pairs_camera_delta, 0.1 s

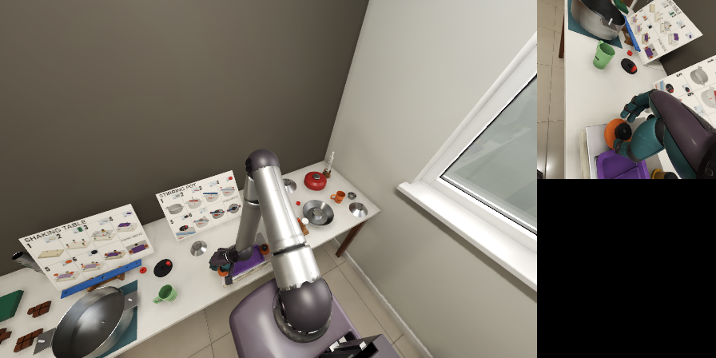R -215 412 825, -3 72 69, -98 -15 12, 37, tips 15 21 124, 23 73 126, 6 73 125, -10 41 66, -21 39 60. Base. Camera 990, 0 -71 -71

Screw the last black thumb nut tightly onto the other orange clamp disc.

position x=+5 y=-2 z=+3 rotation rx=+0.0 ry=-8.5 rz=-8.5 grip=-1 thumb thumb_x=+0 thumb_y=+0 thumb_z=+0 index index_x=+0 index_y=+0 index_z=+0 middle middle_x=+0 middle_y=+0 middle_z=+0 ring ring_x=+0 ring_y=+0 ring_z=-1 little little_x=+0 little_y=+0 little_z=+0 | base forward=+0 left=+0 turn_left=+0.0
